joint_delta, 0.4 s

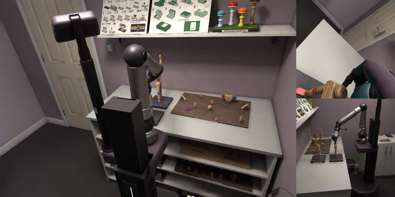R joints 6 2 11 119 -130 -47 69, 425 142 228, 23 0 -97, 17 98 4, 13, tips 17 27 124, 16 65 126, 7 45 63, -10 43 56, -22 42 51. Torso joints 644. Base. Camera -644 -398 859, 77 39 -50, 39 -91 -10

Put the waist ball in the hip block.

R499507501507509511487498t500499500i500501500m500500500r500500500l501500501 B500500500
